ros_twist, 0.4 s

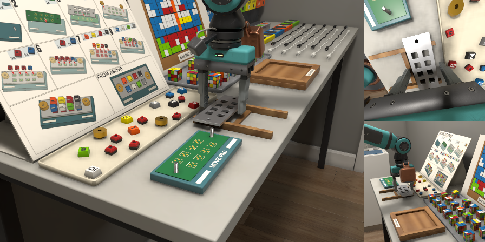R 535 344 28, 0 0 -100, 91 42 0, 73. Camera 20 819 293, 74 -54 -40, -59 -81 -1

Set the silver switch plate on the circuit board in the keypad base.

twist: {linear: {x: 0.001, y: 0.000, z: -0.001}, angular: {x: 0.01, y: -0.01, z: 0.00}}
gripper: {position: 0.053}
